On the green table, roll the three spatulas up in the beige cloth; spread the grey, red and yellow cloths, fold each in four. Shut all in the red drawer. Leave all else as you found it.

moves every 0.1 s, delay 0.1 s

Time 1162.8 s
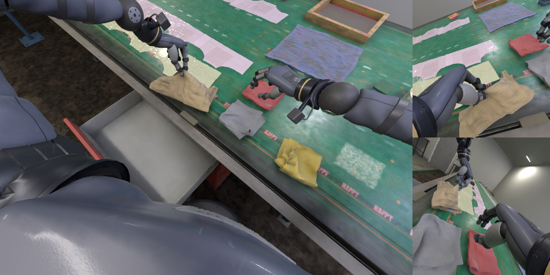C562 R542604351470587539448451569022t515528624i524565626m507565626r490540566l478539560e624557260 L479605374521594472440489421000t515462625i525453625m508450627r490457556l478458551e399522323 E522562

L492492492503499498500e483503486
L491493492503499498500
L491495492502499499500
L494496494502499499500
L497498497
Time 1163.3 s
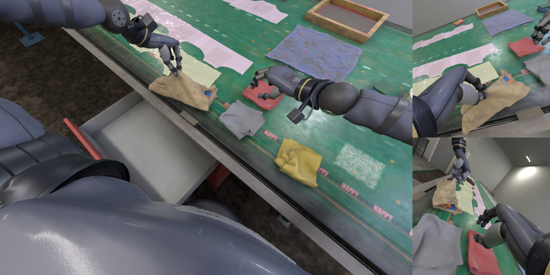C562 R542604351470587539448451569022t515528624i524565626m507565626r490540566l478539560e625557261 L475601370525594477442495419000t515462625i525453625m508450627r490457556l478458551e391523316 E522562

hold
hold
R494500504498501500500t500497501i500503500m500504500
R488500508496503499500t500494501i500506500m500506500
R482499511495506499500t500495500
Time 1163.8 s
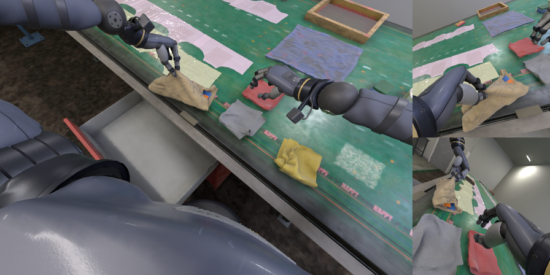C562 R540605352471588538448452571025t515527625i524567626m507567626r490540566l478539560e622558264 L474601370525594478442496419000t515462625i525453625m508450627r490457556l478458551e390524315 E522562

R478500513493507499500
R478500515492507498500
R478500515492508498500
R478501514493508498500
R478501513493507499500e477495524
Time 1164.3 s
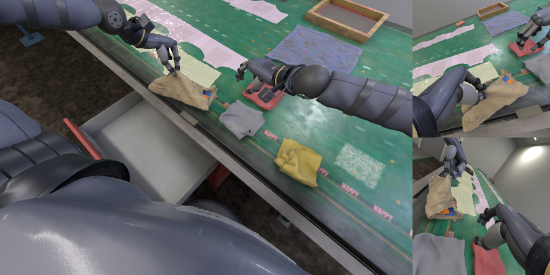C562 R530605359477593529457463582033t515523624i524571626m507571626r490540566l478539560e614559275 L474601370525594478442496419000t515462625i525453625m508450627r490457556l478458551e390524315 E522562

R479502513492507499500
R479503513492507499500
R479506513492507499500
R480509512492507499500
R481512512492507499500
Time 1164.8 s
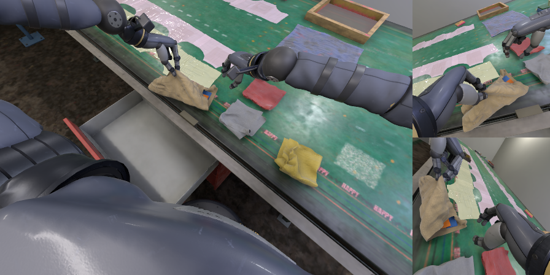C562 R518607366482597517468478592034t515523624i524571626m507571626r490540566l478539560e600557288 L474601370525594478442496419000t515462625i525453625m508450627r490457556l478458551e390523315 E522562

R482514511492507500500
R485512509494506500500
R489509506496505500500
R494505503
hold
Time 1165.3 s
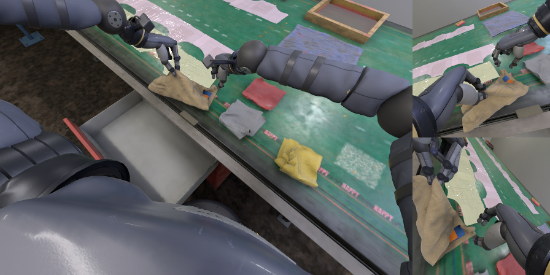C562 R509614371484599506479490597034t515523624i524571626m507571626r490540566l478539560e587559295 L474601370525594478442496419000t515462625i525453625m508450627r490457556l478458551e390523315 E522562

R500500500500500500500
hold
hold
R500502500499500499500
R501505500
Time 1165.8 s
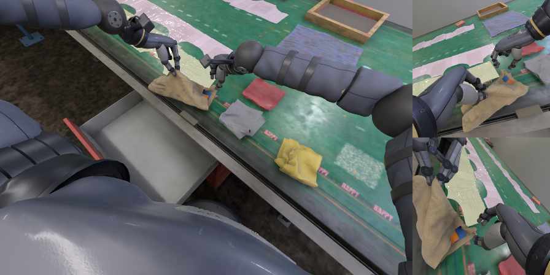C562 R509614371484599506480491598034t515523624i524571626m507571626r490540566l478539560e586560295 L474601370525594478442496419000t515462625i525453625m508450627r490457556l478458551e390524315 E522562

R500508500499500498500
R500510500498499498500e495500502
R500511500498499498500e495500502
R499510500498500498500
R499508500498500498500
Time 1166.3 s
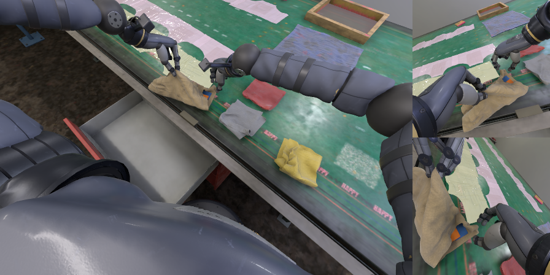C562 R509619371487599503479494598034t515523624i524571626m507571626r490540566l478539560e583560296 L474601370526594478442496419000t515462625i525453625m508450627r490457556l478458551e390524315 E522562

R500506500
R500504500
hold
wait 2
Rt500506500i500494500m500494500
hold
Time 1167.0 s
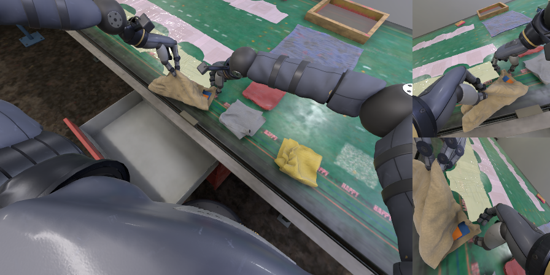C562 R509622371489599501479497598034t515523624i524571626m507571626r490540566l478539560e582561297 L474601370525594478442496419000t515462625i525453625m508450627r490457556l478458551e390524315 E522562

Ri500494500m500494500
Rt500504500i500494500m500494500
Rt500504500i500494500m500494500
Rt500504500i500493500m500494500
Rt500504500i500493500m500494500
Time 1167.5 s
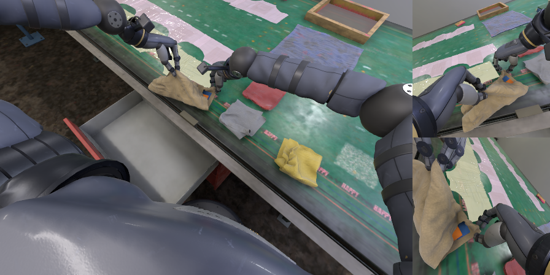C562 R509622371489599501479497598016t515530624i524562626m507561626r490540566l478539560e582561297 L474601370525594478442496419000t515462625i525453625m508450627r490457556l478458551e390524315 E522562

Rt500504500i500493500m500494500
Rt500504500i500493499m500494499
Rt500505500i500493499m500494499
Rt500505500i500494499m500494500
Rt500505500i500495499m500495500
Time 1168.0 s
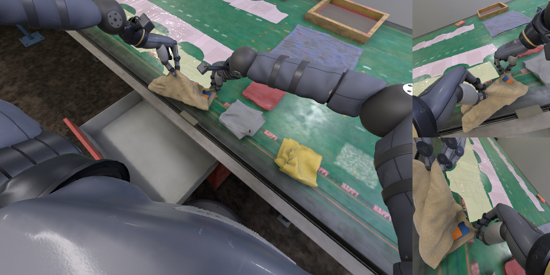C562 R509622371489599501479497598000t515536624i524551626m507552625r490540566l478539560e582561297 L474601370525594478442496419000t515462625i525453625m508450627r490457556l478458551e390524315 E522562

Rt500506500
Rt500508499m499497499
Rt500509497i498495498m499495498
Rt501515495i497493497m499492496r500501498l501501498
Rt502521492i496490496m498489494r500500497
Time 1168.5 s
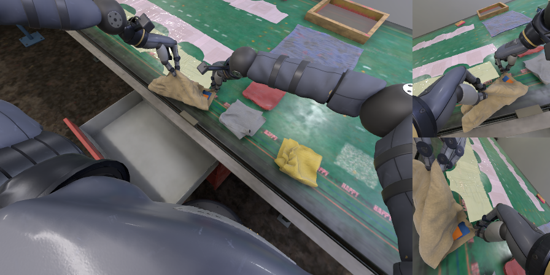C562 R509622371489599501479497598000t515538625i525549625m507549626r490540566l479539559e582561297 L474601370525594478442496419000t515462625i525453625m508450627r490457556l478458551e390524315 E522562

Rt502522492i496490496r500500497l501500497
Rr500500497l501500497
Rr500500497
Rr500500497l500500498
Rr500500497l500500498
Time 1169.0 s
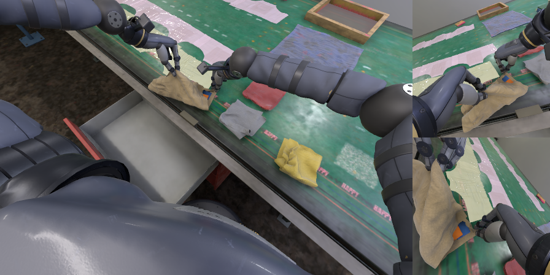C562 R509622371489599501479497598000t514539625i525548625m503546625r490540561l479540555e582561297 L474601370525594478442496419000t515462625i525453625m508450627r490457556l478458551e390524315 E522562

Rl500500498
Rr500501497l500501498
Rl500501498
hold
Rr499501499l500501499
Rl500501499
Rr499501499
Rr500502499
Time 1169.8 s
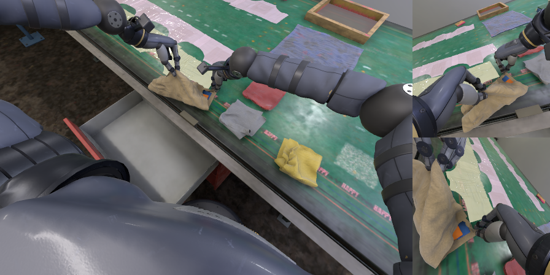C562 R509622371489599501479497598000t514539625i525548625m503546625r490542556l478542551e582561297 L474601370525594478442496419000t515462625i525453625m508450627r490457556l478458551e390524315 E522562

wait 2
R500498500
R500495500
R500493499501501500500
R500493498501502500500
R500493498501502500500
